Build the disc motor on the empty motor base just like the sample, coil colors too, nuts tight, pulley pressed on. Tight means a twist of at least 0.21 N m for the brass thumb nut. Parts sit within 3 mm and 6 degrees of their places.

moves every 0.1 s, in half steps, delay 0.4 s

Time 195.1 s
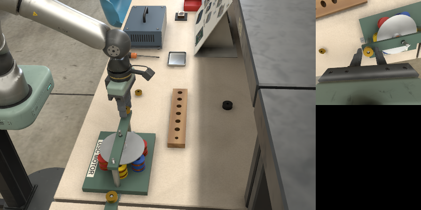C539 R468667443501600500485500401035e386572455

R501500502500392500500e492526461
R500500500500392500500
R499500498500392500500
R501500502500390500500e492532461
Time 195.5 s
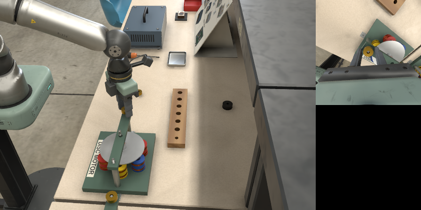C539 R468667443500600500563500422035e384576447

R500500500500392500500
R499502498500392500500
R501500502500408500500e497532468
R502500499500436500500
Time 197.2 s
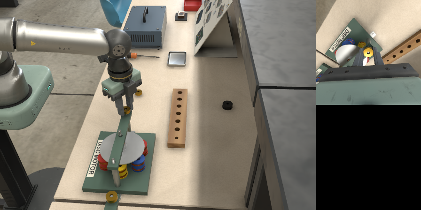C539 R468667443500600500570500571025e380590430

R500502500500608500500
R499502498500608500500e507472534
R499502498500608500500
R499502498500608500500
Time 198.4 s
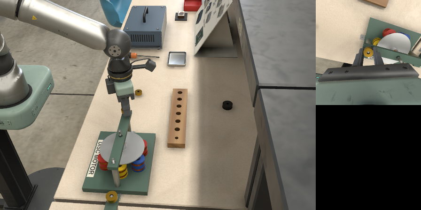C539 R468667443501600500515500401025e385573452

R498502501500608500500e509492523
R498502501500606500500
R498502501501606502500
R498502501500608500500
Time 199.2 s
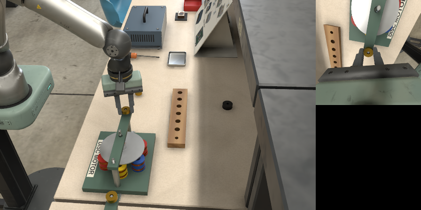C539 R468667443500600500400500493025e390569464

R501502502500608500500
R501502502500596500500
R500502500500574500500e505498506
R500500500500546500500
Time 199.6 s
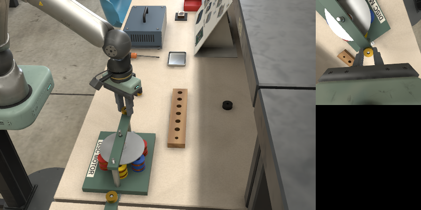C539 R468667443500600500428500569025e392568470

R500500500500520500500
hold
hold
R500500500500500500510
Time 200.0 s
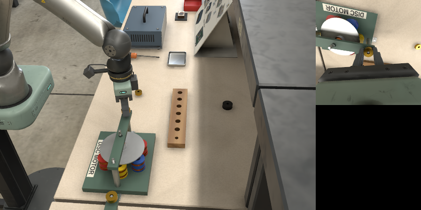C539 R468667443500600500490500600025e394567474

hold
hold
hold
R500500500500492500500
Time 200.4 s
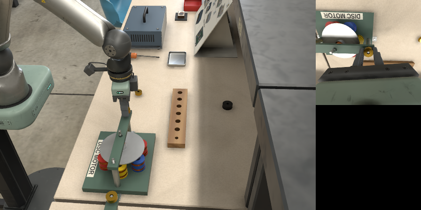C539 R468667443500600500499500600025e394567474

R500500500500460500500
R500502500500426500500
R500502500500404500500
R500500500500396500500
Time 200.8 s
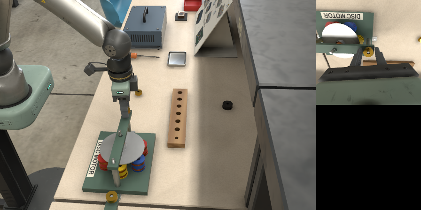C539 R468667443500600500498500600035e394567474

R500500500500392500500e489506474
R500500500500392500500
R502500499500392500500
R501500502500392500500
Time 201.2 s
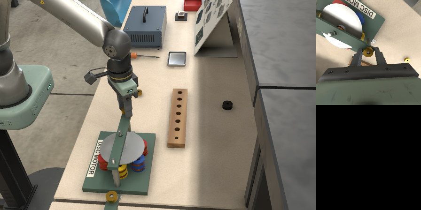C539 R468668443500600500443500582035e393567472

R500500500500392500500
R499500498500392500500e489508468
R500500500500392500500
R500500500500392500500
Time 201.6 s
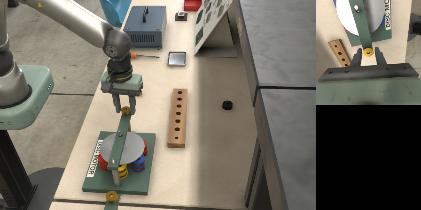C539 R468667443501600500401501514035e390568467

R500500500498392501500
R499500498498392501500e490514465
R500500500500392500500
R500500500500392500500
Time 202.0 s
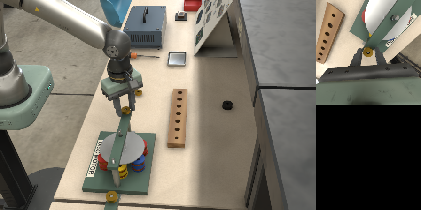C539 R468667443501600500423501436035e388570461

R501500502500392500500
R500502500500392500500e490522463
R499502498500392500500
R499500498500392500500
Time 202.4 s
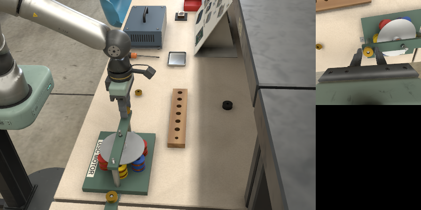C539 R468667443500600500496500400035e386572454

R501500502500392500500e492526461
R500500500500392500500
R500500500500392500500
R500500500500392500500e493532463
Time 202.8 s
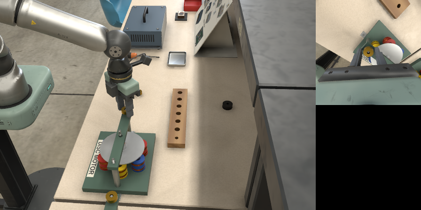C539 R468668443500600500571500429035e383577446

R500502500500392500500
R499502498500396500500e494536465
R501500502499420498500
R500500500500450500500
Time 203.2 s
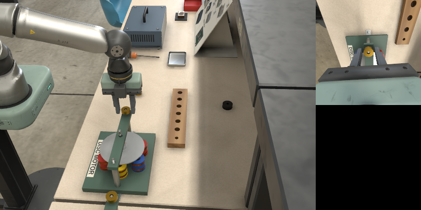C539 R468667443500600500600500505035e382582438

R498500501500476500500
R500500500500492500500
hold
R503500500500500500484
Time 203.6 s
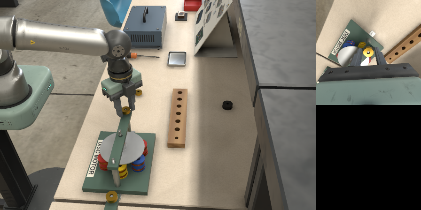C539 R468667443500600500575500567035e380589431

hold
R500500500
hold
R500500500500506500500
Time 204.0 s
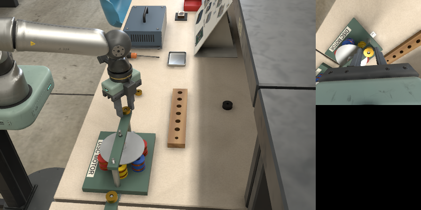C539 R468667443500600500570500572035e380590430

R500500500500536500494
R500500500500568500500e503480518
R500500500500590500500
R500500500500602500500
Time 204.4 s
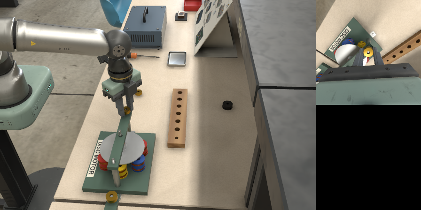C539 R468667443500600500570500572025e380590430

R500500500500608500500e506468535
R500500500500608500500
R500500500500608500500
R500500500500608500500e508474536
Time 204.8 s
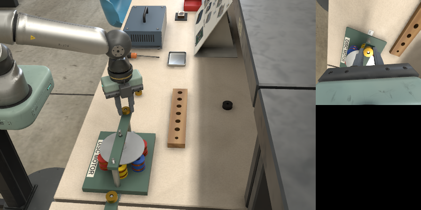C539 R468667443500600500597500524025e381586434

R500500500500608500500
R500500500500608500500
R500500500500608500500e509482533
R500500500500608500500
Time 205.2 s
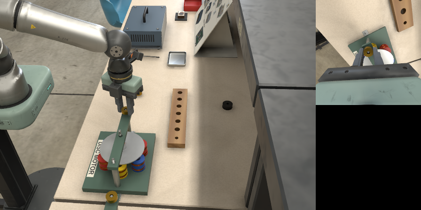C539 R468667443500600500583500445025e383579443

R500500500500608500500
R500500500500608500500
R500500500500608500500e510488527
R500500500500608500500
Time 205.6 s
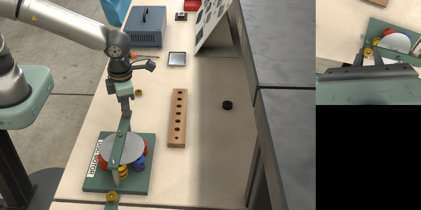C539 R468667443500600500516500401025e385574450

R500500500500608500500
R500500500500608500500
R500500500500608500500
R500500500500608500500e508496519
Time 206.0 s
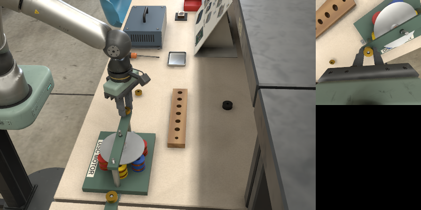C539 R468668443500600500438500422025e387571458

R500500500502606499500
R500500500502606499500
R500500500500608500500
R500500500500608500500
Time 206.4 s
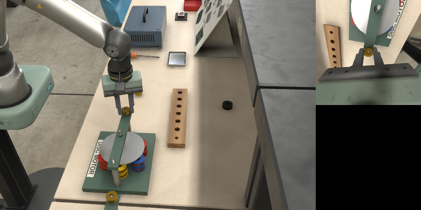C539 R468668443500600500400500493025e390569464

R500500500500608500500
R500500500500604500500e506498515
R500500500500586500500
R500500500500562500500
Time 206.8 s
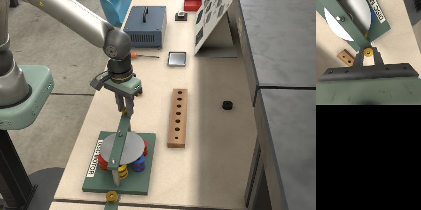C539 R468668443500600500427500569025e392568469

R500500500500532500500
R500500500500510500500
hold
hold
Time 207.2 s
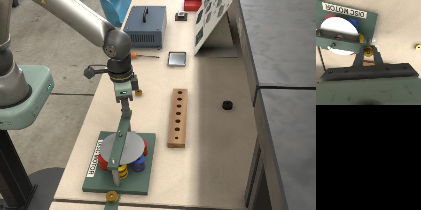C539 R468668443500600500489500599025e393567473

R500500500500500500510
hold
hold
hold
R500500500500478500500
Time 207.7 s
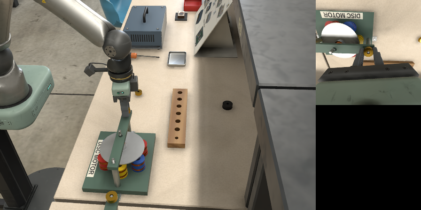C539 R468668443500600500498500600025e394567474

R500500500500442500500
R500500500500414500500
R500500500500398500500
R500502500500392500500e489504474
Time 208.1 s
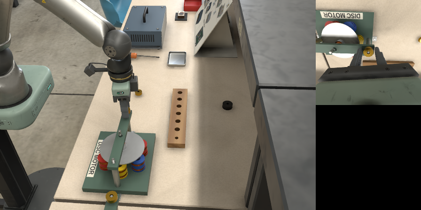C539 R468668443500600500499500600035e394567474

R500502500500392500500
R499500498500392500500
R498500501500392500500
R500500500500392500500e489506471
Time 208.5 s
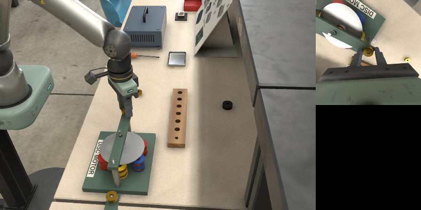C539 R468668443500600500443500582035e393567471

R500500500500392500500
R499500498500392500500
R500500500500392500500
R500500500500392500500e489512468
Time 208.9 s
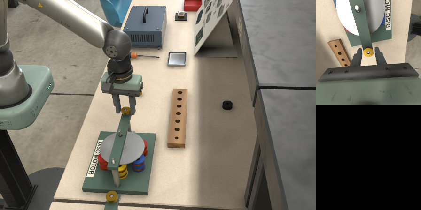C539 R468668443501600500401501513035e390568466

R500500500500392500500
R500500500500392500500
R501500502500392500500e491516467
R500500500500392500500
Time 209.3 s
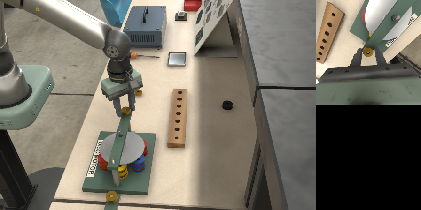C539 R468668443501600500424501435035e388570460

R499500498500392500500
R500500500500392500500e490520463
R500502500500392500500
R500502500499392498500
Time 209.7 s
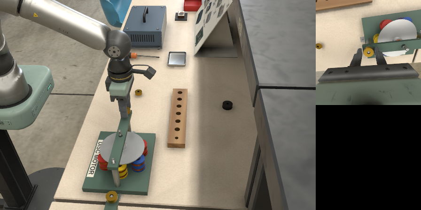C539 R468668443500600500496500400035e386573453

R501500502499392498500e490528463
R500500500500392500500
R499500498500392500500
R501500502500392500500e495534462
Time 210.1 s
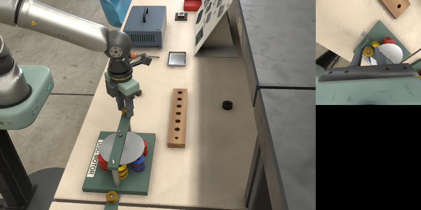C539 R468668443500600501571500430035e383577445

R500500500500392500500
R500502500500406500500
R498500501500434500500
R500500500500464500500
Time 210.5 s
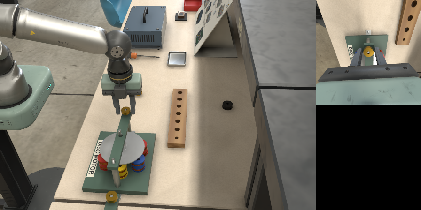C539 R468668443500600500600500506035e381583437

R502500499500486500500
R501500502
hold
R500500500500500500484
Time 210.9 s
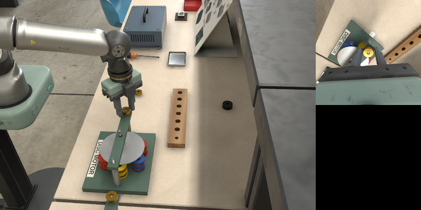C539 R468668443500600500574500568035e380589431

hold
hold
hold
R500500500500520500500e498498501
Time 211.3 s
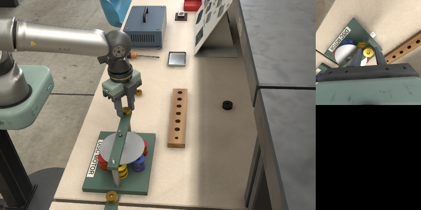C539 R468668443500600500569500572035e380590430

R500500500500554500494
R500500500500580500500
R500500500500596500500e504470529
R500500500500604500500
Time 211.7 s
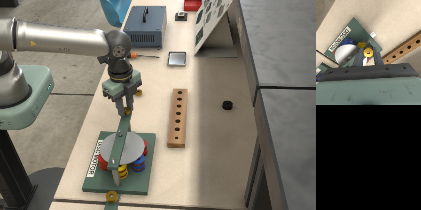C539 R468668443500600500569500572025e381590430

R500500500500606500500
R500500500500608500500e507472537
R500500500500608500500
R500500500500606500500
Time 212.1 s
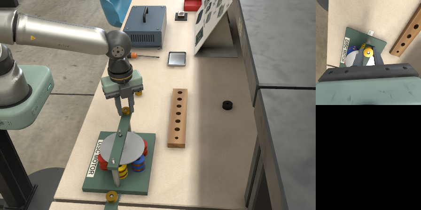C539 R468668443500600500597500525025e381585435

R500500500500606500500e510476535
R500500500500608500500
R500500500500608500500
R500500500501606502500e511484532
